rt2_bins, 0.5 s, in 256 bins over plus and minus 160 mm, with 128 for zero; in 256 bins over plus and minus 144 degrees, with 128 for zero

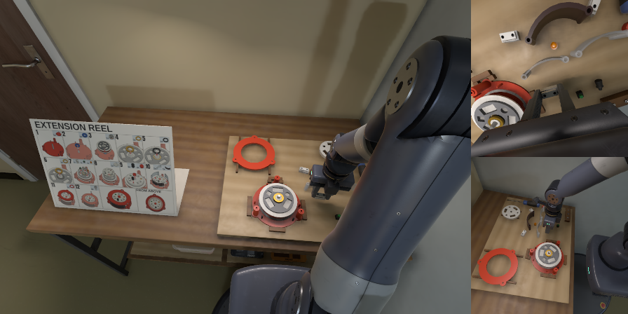R 396 -88 869, 1 0 -100, -11 -99 0, 33. Base. Camera 16 158 1511, 62 5 -78, 7 -100 0

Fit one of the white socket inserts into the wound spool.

0 135 200 147 128 128 132 255 128 128 128
